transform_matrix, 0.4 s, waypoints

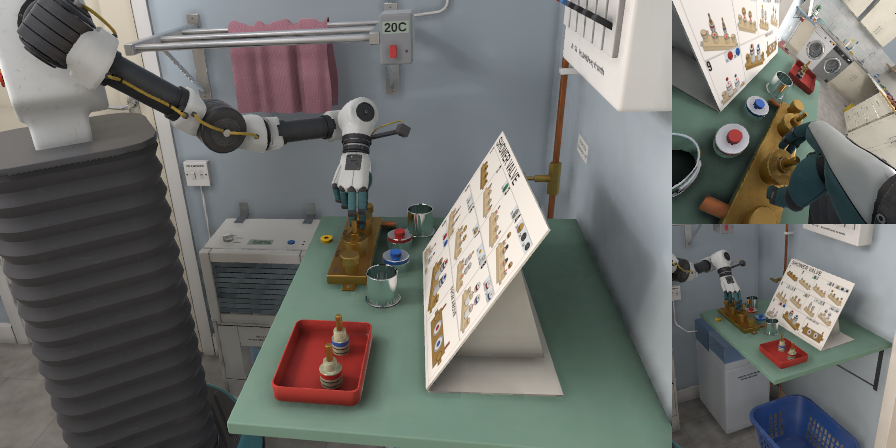R 519 -286 63, 0 1 -100, -61 -79 -1, 55, tips 14 11 124, 24 81 125, 7 81 125, -10 43 57, -22 41 51. Base. Camera 10 -1321 592, 36 83 -43, 90 -42 -7
matrix: 0.794 -0.608 0.004 0.519 -0.608 -0.794 0.005 -0.286 0.000 -0.007 -1.000 0.063; gripper: 0.055; thumb: 0.014 0.011 0.124; index: 0.024 0.081 0.125; middle: 0.007 0.081 0.125; ring: -0.010 0.043 0.057; little: -0.022 0.041 0.051
base: 0.000 0.000 0.000

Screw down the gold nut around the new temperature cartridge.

matrix: 0.981 0.193 0.001 0.518 0.193 -0.981 0.001 -0.286 0.001 0.000 -1.000 0.063; thumb: 0.015 0.012 0.124; index: 0.024 0.082 0.125; ring: -0.010 0.040 0.065; little: -0.021 0.039 0.059
